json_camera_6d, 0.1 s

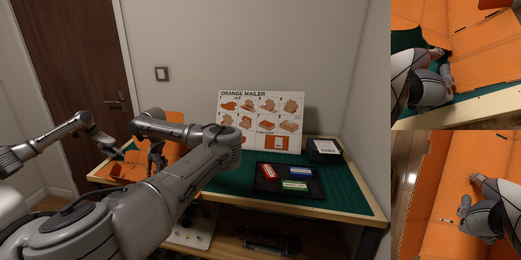R -118 180 881, 52 85 -8, -53 40 75, 0, tips 29 90 94, 29 160 98, 6 44 69, -10 41 63. L -433 149 1110, -6 91 42, -100 -7 1, 0, tips 29 -91 94, 28 -155 105, 5 -43 69, -11 -41 64. Base. Camera 1419, -7 -91 -41
{"right": {"position": [-0.118, 0.180, 0.881], "rotation": [-0.669, 0.347, -0.657, -0.529, 0.399, 0.749], "gripper": 0.000, "thumb": [0.029, 0.090, 0.094], "index": [0.029, 0.160, 0.098], "middle": [0.006, 0.044, 0.069], "ring": [-0.010, 0.041, 0.063]}, "left": {"position": [-0.433, 0.149, 1.110], "rotation": [-0.037, 0.418, -0.908, -0.998, -0.069, 0.009], "gripper": 0.000, "thumb": [0.029, -0.091, 0.094], "index": [0.028, -0.155, 0.105], "middle": [0.005, -0.043, 0.069], "ring": [-0.011, -0.041, 0.064]}, "base": [0.000, 0.000, 0.000]}

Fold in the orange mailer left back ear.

{"right": {"position": [-0.114, 0.189, 0.880], "rotation": [-0.662, 0.350, -0.662, -0.491, 0.465, 0.737], "gripper": 0.000, "thumb": [0.029, 0.091, 0.095], "index": [0.031, 0.148, 0.111], "middle": [0.006, 0.043, 0.069], "ring": [-0.010, 0.041, 0.063]}, "left": {"position": [-0.431, 0.147, 1.066], "rotation": [0.086, 0.403, -0.911, -0.991, -0.060, -0.120], "gripper": 0.000, "thumb": [0.029, -0.091, 0.094], "index": [0.030, -0.160, 0.099], "middle": [0.005, -0.043, 0.069], "ring": [-0.011, -0.041, 0.064]}, "base": [0.000, 0.000, 0.000]}
